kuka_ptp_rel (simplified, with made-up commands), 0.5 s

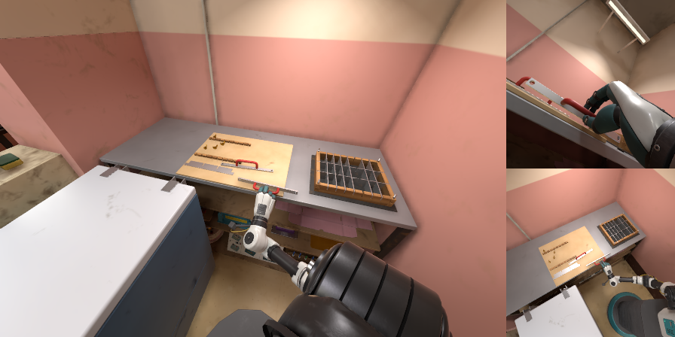R joints -5 23 70 -102 -69 129, 413 -511 37, 46 -84 -29, 14 -25 96, 7, tips 15 35 124, 23 58 126, 6 57 126, -10 41 56, -22 41 52. Torso joints 358. Base. Head -45 38. Camera 65 -66 630, 53 -56 -64, -71 -70 2

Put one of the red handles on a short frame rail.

PTP_REL {A1 -3.84, A2 3.27, A3 23.11, A4 32.88, A5 4.38, A6 -29.94}
GRIP(0.0)
SET_ring({ring_x 0.4, ring_y 1.7, ring_z -0.6})
